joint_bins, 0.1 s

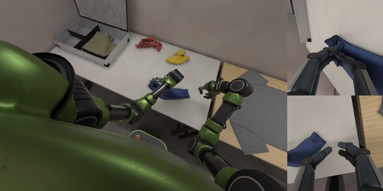R joints 6 13 112 43 -106 109, 557 -198 128, 18 0 -98, -17 -98 -3, 14, tips 0 -16 146, 12 15 146, -12 15 146. L joints -24 17 85 -14 -105 101, 554 154 37, 14 79 -60, -10 -59 -80, 0, tips 0 8 145, 12 -2 145, -12 -4 147. Torso joints 598. Base. Head 26 64. Camera 89 26 782, 39 19 -90, 44 -90 0

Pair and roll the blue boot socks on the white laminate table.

128 128 128 128 128 128 29 128 128 128 128 128 128 128 128 128 128 128 128 128 128 128 0 128 128 128 128 128 128 128 128 128 128 128 128 128 128 128
